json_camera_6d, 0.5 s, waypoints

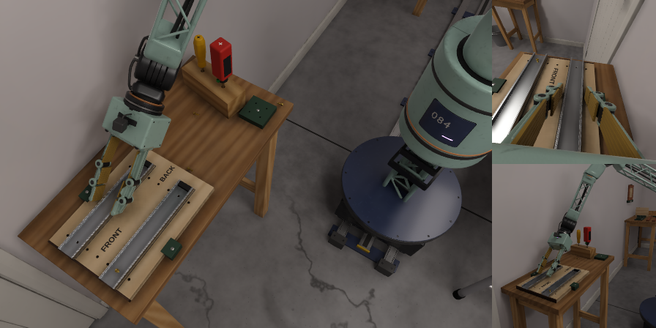R -334 83 941, -41 88 24, -85 -46 26, 56. Base. Camera 907, 0 -50 -87
{"arm": {"position": [-0.334, 0.083, 0.941], "rotation": [-0.343, 0.092, -0.935, -0.845, -0.464, 0.265], "gripper": 0.056}, "base": [0.000, 0.000, 0.000]}

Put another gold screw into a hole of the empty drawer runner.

{"arm": {"position": [-0.329, 0.056, 0.924], "rotation": [-0.363, 0.097, -0.927, -0.826, -0.494, 0.272], "gripper": 0.017}, "base": [0.000, 0.000, 0.000]}
